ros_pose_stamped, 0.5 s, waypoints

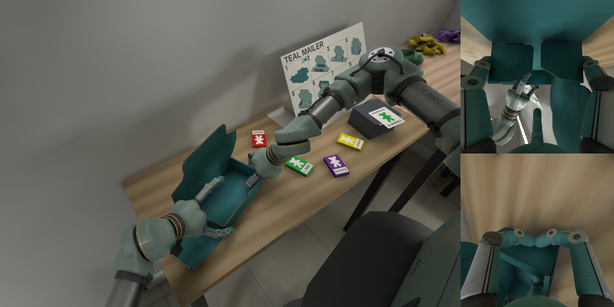R 521 -139 16, 43 7 -90, -85 35 -38, 6, tips 0 -11 130, 7 0 128, -14 9 131. L 514 39 62, 15 -81 -57, 80 44 -41, 141, tips 0 78 147, 69 -41 146, -67 -39 148. Base. Camera 200 252 675, 49 -46 -74, -71 -70 -4
right_pose: {position: {x: 0.5210, y: -0.1387, z: 0.0156}, orientation: {x: -0.560, y: 0.797, z: -0.096, w: 0.203}}
right_gripper: {position: 0.0061}
right_thumb: {thumb_x: 0.0000, thumb_y: -0.0105, thumb_z: 0.1300}
right_index: {index_x: 0.0065, index_y: 0.0004, index_z: 0.1276}
right_middle: {middle_x: -0.0136, middle_y: 0.0085, middle_z: 0.1314}
left_pose: {position: {x: 0.5144, y: 0.0391, z: 0.0625}, orientation: {x: 0.370, y: 0.806, z: -0.377, w: 0.268}}
left_gripper: {position: 0.1409}
left_thumb: {thumb_x: 0.0000, thumb_y: 0.0785, thumb_z: 0.1467}
left_index: {index_x: 0.0686, index_y: -0.0409, index_z: 0.1464}
left_middle: {middle_x: -0.0666, middle_y: -0.0386, middle_z: 0.1477}
base: {forward: 0.0000, left: 0.0000, turn_left: 0.000}

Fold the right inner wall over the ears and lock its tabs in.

right_pose: {position: {x: 0.5208, y: -0.1384, z: 0.0159}, orientation: {x: -0.562, y: 0.796, z: -0.097, w: 0.203}}
right_gripper: {position: 0.0000}
right_thumb: {thumb_x: 0.0000, thumb_y: -0.0060, thumb_z: 0.1267}
right_index: {index_x: 0.0011, index_y: 0.0003, index_z: 0.1243}
right_middle: {middle_x: -0.0019, middle_y: 0.0006, middle_z: 0.1229}
left_pose: {position: {x: 0.5061, y: 0.0918, z: 0.0729}, orientation: {x: 0.383, y: 0.829, z: -0.333, w: 0.233}}
left_gripper: {position: 0.1420}
left_thumb: {thumb_x: 0.0000, thumb_y: 0.0824, thumb_z: 0.1467}
left_index: {index_x: 0.0700, index_y: -0.0414, index_z: 0.1464}
left_middle: {middle_x: -0.0700, middle_y: -0.0407, middle_z: 0.1472}
base: {forward: 0.0000, left: -0.0001, turn_left: 0.000}
